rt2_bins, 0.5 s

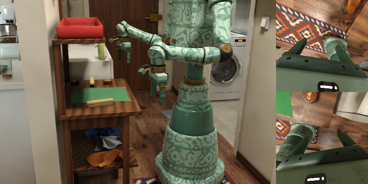R 361 -325 919, 0 0 -100, 30 -95 0, 98. L 368 355 885, 0 0 -100, 2 -100 0, 97. Base. Camera 801 1526 1324, -27 -91 -31, -96 28 0

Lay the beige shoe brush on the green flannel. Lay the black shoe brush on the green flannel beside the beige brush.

0 135 144 117 129 127 187 47 134 99 124 128 126 135 47 128 128 128
